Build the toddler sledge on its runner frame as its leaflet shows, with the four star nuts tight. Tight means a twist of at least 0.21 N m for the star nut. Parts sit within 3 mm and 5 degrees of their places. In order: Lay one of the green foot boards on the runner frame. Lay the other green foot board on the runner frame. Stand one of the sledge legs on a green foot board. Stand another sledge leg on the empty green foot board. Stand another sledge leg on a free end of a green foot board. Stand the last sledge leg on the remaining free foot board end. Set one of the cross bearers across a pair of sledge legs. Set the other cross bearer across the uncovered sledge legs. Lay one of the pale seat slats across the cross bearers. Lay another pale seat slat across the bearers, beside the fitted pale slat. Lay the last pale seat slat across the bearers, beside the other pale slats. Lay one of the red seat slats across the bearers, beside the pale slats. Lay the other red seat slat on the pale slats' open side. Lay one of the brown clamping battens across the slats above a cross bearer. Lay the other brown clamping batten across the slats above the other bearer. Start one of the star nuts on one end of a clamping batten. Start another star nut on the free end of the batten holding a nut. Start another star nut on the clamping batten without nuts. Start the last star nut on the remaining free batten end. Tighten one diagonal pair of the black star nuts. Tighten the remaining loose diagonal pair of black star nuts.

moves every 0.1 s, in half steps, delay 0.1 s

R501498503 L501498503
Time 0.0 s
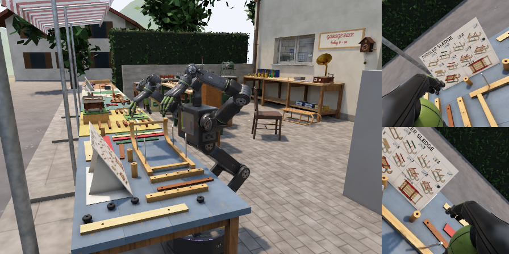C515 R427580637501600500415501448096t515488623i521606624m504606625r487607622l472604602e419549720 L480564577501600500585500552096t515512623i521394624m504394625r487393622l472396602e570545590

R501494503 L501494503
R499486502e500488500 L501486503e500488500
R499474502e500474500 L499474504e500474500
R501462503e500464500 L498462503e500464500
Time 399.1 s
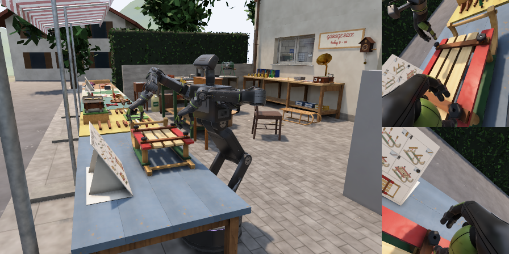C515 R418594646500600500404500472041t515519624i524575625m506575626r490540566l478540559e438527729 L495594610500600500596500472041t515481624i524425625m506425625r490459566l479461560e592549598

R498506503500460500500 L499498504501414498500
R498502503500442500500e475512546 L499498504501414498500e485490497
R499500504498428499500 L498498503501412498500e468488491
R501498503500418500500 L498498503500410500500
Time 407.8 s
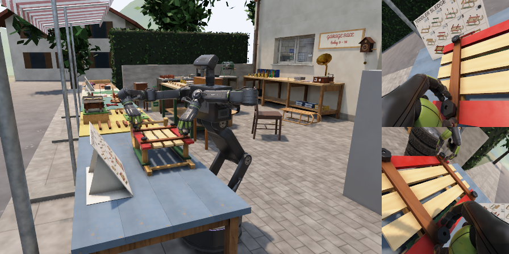C515 R418603646501600500572500430039t515519624i524574625m507574625r490540566l478539559e428565729 L495601610500600500560500580040t516480624i524426626m507426625r490459566l478461559e581549595

R502496504
hold
L501496506498500499500
L501496503
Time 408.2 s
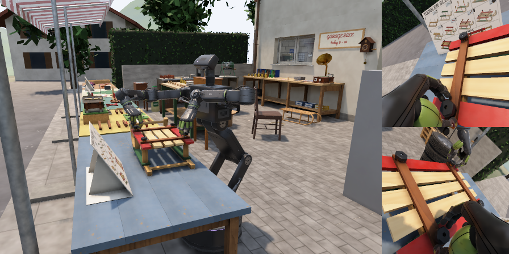C515 R418603646501600500579499439039t515519624i524574625m507574625r490540566l478539559e431564722 L495601610500600500554500584040t516480624i524426626m507426625r490459566l478461559e577547595

hold
R501500503t500504500i500495500m500495500 Lt499495500i500506500m500505500
R501500503 L502500501500502500500
R501500503500502500500t500504500i500495500m500495500 L502500501t500495500i500506500m500505500
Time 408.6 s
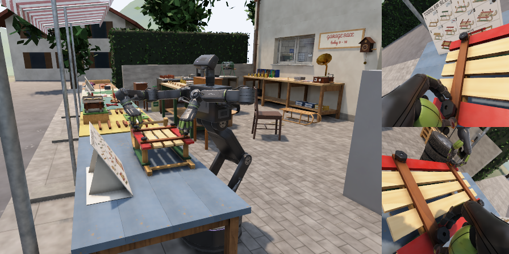C515 R418603646500600500579500439035t515521624i524571625m507571625r490540566l478539559e431564722 L495601610500600500554500584035t515478624i524429626m507428625r490459566l478461559e576547595

R501500503500504500500t500504500i500495500m500495500 L502498501500502500500t500496500i500506500m500505500
Ri500495500m500495500 L501498503500502500500t500496500i500506500m500505500
R499498504499502502500t500499500i500499500m500495500 L501498503500504500500t500498499i500503499m500501499
R499498504499504502500t500509498i499495498m499496498r500500499 Lt501483495i499509497m499507497r500500499l501500499
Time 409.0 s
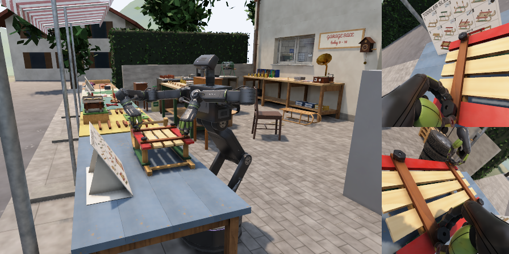C515 R418603646500600500578500438028t515524624i524567626m507566626r490540566l478539559e431564723 L495601610500600500555500583028t515476625i524434626m507433626r490459566l478461559e577548595

Rt502524493i498488496m499490495r500500497l501501498 L499498504500502500500t503470489i498515494m499513494r500500497l501500497
R499500504500510500500t504536486i498482494m499484492 L499496504500508500500t504463485i497519493m499517493
R499498504500530500500t504535486i498481494r500500497l501500497 L499496504499522502500r500500497l501500497
R501498503500554500500t504535486i497480494m499483493r500500497l500500498e474502562 L501496503499540502500t504464485i497519493r500500497l501500498
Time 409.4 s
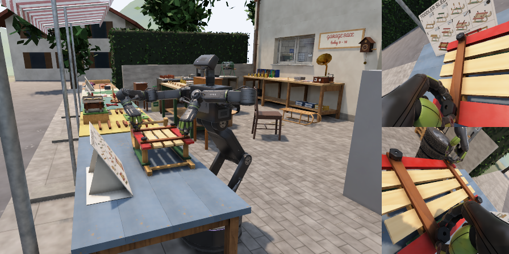C515 R417603646500600500574500432024t515527624i524566625m506565624r490540563l479540558e430565725 L495601610500600500560499580024t515473624i524435625m506434624r490459563l479461557e578548595

R501498503498576499500l500500498 L501496503499556502500l500500498
R501498503498590499500i496481493r500500497l500500498 L501496503500566500500r500500497l500500498
R499498504498590499500l501501498 L501496503499566502500
R501498503498586499500t505535485r500501497l501501498 L499496502499564502500r500499497l500499498
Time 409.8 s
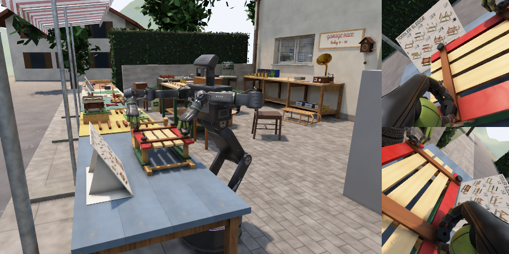C515 R418603646500600501525501403024t515526624i524566625m505564625r490540560l479540555e424564740 L495601610501600500587499549024t515473624i524435625m505434625r490460560l479461554e588553596

R501498503498584499500 L499496502499562502500e526508508
R502500504498584499500r500501498l500500498 L501496503499562502500
R501500503498588499500e503488488 L501496503499564502500r500499498l500499499
R502500501500594500500 L499496502499570502500
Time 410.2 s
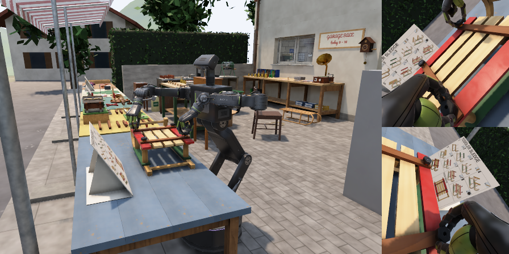C515 R418603646500600500464500407023t515527624i524566625m505565625r490541558l479541552e423559746 L495602610500600500600500504024t515473624i524435625m505434625r490459558l479460552e594556597

R502500501500600500500t504535486i497480493r499501499l500501499 L499496502499574502500
R502500501500602500500 L499496502499576502500
R501500503498602499500e527484422 L499496502500576500500
R501500503500602500500r500502499e537476414 L499496502500576500500
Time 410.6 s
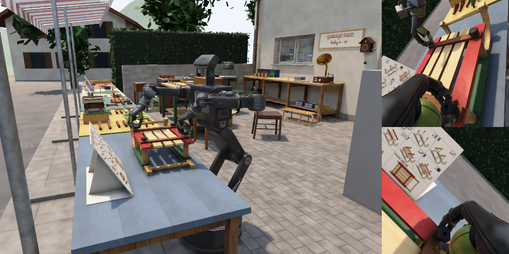C515 R418603646500600499411500455024t515527624i523566625m505565625r490542557l478541551e426556736 L495602610500600500588500452024t515473624i524435625m505434625r490458556l478459551e591556596

R501500503501602498500 L499496502499576502500
R501500503501602498500 L499496502499576502500e438494488
R501500503501602498500e559498407 L499496502500576500500
R501500503500602500500e569490406 L499496502500576500500
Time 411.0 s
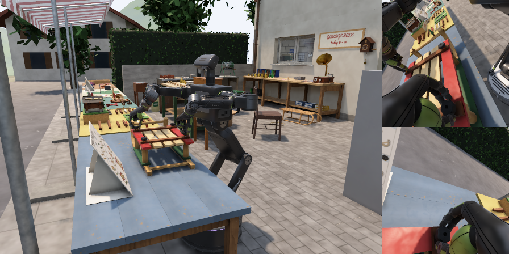C515 R417603646500600499404500528024t514527624i523566625m505564625r490543556l478542551e434554719 L495602610500600500549500413024t516473624i525434625m506434625r490458556l478459551e580555594

R502500504500586500500 L499496502499564502500
R502498504500548500500 L499496502498536499500
R502500504501516498500 L498496503498512499500t502465485i496521492r499499499l500499499
hold
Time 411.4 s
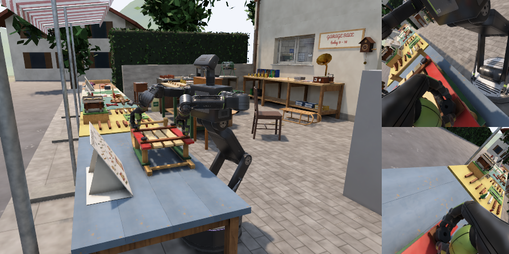C515 R417603646499600500428499570024t514527624i523566625m504565625r490543556l478542551e445554705 L495602610500600501515501401024t516472624i525434625m506434625r490458556l478459551e569554593

hold
R502498504t503522493i499488496m501490496 L501496503t500478493i498513496m500510496
R502498504498498499500t500504499i500498499m500498499 L501494503498498499500t500496499i500502499m500502499
R502498504498496499500t499498500i500502500m500502500 Lt500502500i500498500m500498500
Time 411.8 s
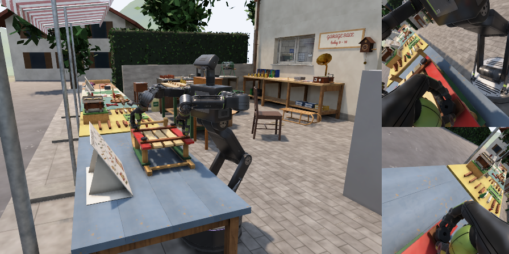C515 R417603646500600500428500570024t514526624i523566625m505565625r490543556l478542551e445554704 L495602610499600501515501401025t516473624i524434625m506434625r490457555l478458551e569555593

Rt499496500i499503500m499503500 L501496503498496499500t500503500i500497500m500497500
R502498501500498500500t500493500i499507500m500508500r500499501l500499501 Lt500508500i500493500m500493500r500501502l500501501
R503498502500494500500t500493500i500507500m501508500r500500503l500499504 L503498502498494499500t499507500i500493500r500502504l501502505
R502498504500474500500t501497500i501504500m502505500r500499504l500499503 L503498502498476499500t499504500i500496500m501496500l500501504
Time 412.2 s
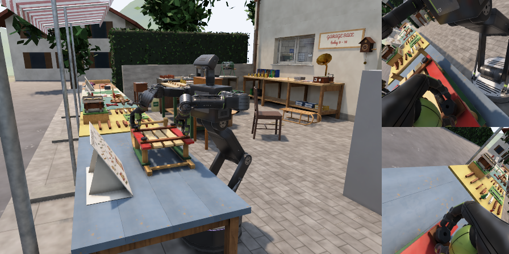C515 R417603646500600500427500568036t514520624i523572625m504571625r490543557l478541552e445553705 L495601610500600500517500401036t516479624i524428626m506428625r490458557l478459551e569554593

R501496506502448501500r500497505l501499506e470484538 L502498504501452498500r500501506l501502506e539496502
R499496504502426501500r500498506 L501496506501430498500t499499500i500501500
R501498506500410500500t501501500l501499504 L503496507500416500500r500500504l501501504
R501498506501404498500r500500502e453488579 L502498504500410500500
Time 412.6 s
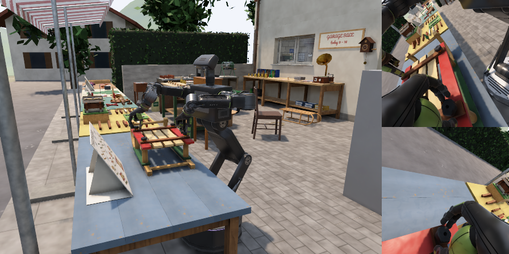C515 R418603646500600500405499531040t515519624i524574625m506574625r490540563l479540558e438551713 L495601610501600500554500416040t515481624i524426626m507426625r490460563l478461558e578554593

R501498503501404498500r500500502 L501498503500408500500r500500502
R499498502500406500500 L501498503500412500500
R501498503498410499500e469506573 L499498504501414498500
R501498503498412499500 L499498504501416498500r500500501
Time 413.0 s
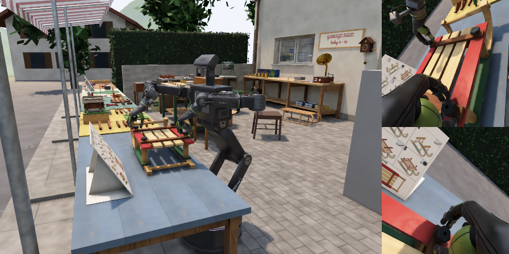C515 R418603646500600501408500461040t515519624i524574625m506574625r490540566l479539559e429550730 L495601610500600500595500468040t515481624i524426626m507426625r490460565l479461559e592556597

R498498503500412500500 L499496504500416500500
R498500503500412500500 L501498503500416500500e491486499
R499498502498414499500 L501498503500418500500
R499498502498416499500 L498496503500420500500
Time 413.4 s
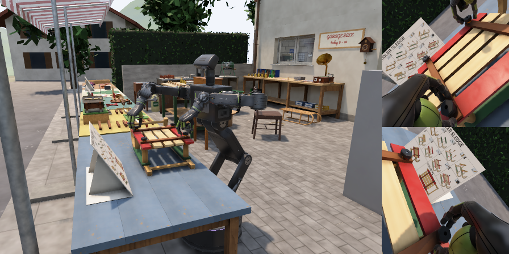C515 R418603646499600501451500413040t515519624i524574625m506574625r490540566l479539559e424553743 L495601610500600500596500529040t515481624i524426626m507426625r490460566l479461559e594555597

R499498502500418500500 L498496503501420498500
R498498503500418500500 L499498502501420498500e428462489
R499500502501416498500 L499498502501420498500
R501498503500414500500 L501496503499418497500
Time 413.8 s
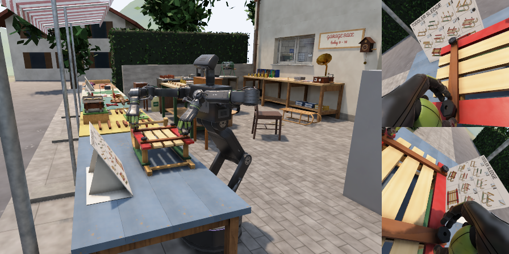C515 R418603646500600500510501401040t515519624i524574625m506574625r490540566l479539559e423560745 L495601610500600501563500577040t515481624i524426626m507426625r490460566l479461559e583549595

R501498503500410500500 L499498504499414497500e401462502
R501498503500408500500 L501500503501412498500
R503498502500430500500 L502498504499434497500
R503498502499466502500 L502498504499470497500
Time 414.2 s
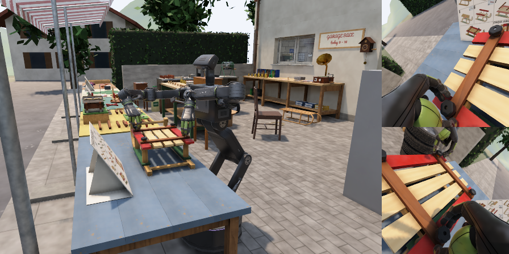C515 R417603646501600500568499427040t515519624i524574625m506574625r490540566l479539559e427564731 L495601610499600500507500600040t515481624i524426626m507426625r490460566l479461559e564542595

hold
hold
R502498504
R501498503
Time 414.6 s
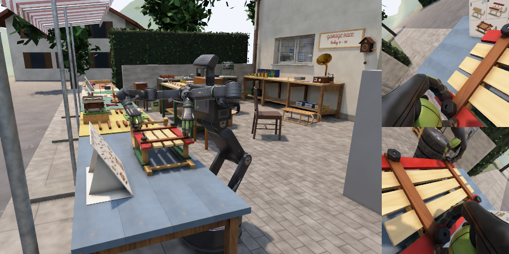C515 R418603646500600500574500433040t515519624i524574625m506574625r490540566l479539559e429564726 L495601610500600500500500600040t515481624i524426626m507426625r490460566l479461559e560541596

hold
L499500502
hold
hold
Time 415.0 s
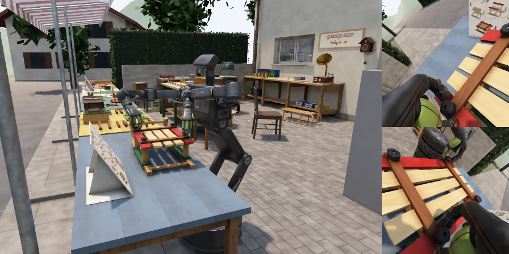C515 R418603646500600500574500433040t515519624i524574625m506574625r490540566l479539559e429564726 L495601610500600500500500600040t515481624i524426626m507426625r490460566l479461559e559541596

Ri500499500m500499500 Li500502500m500501500
R501498503500502500500t500504500i500495500m500495500 L503498502t500496500i500506500m500505500
R499498504 L504498501500502500500
R499498504500502500500t500504500i500495500m500495500 Lt500496500i500506500m500505500
R501498503500504500500t500503500i500495500m500495500 L502498504500502500500t500496500i500506500m500505500
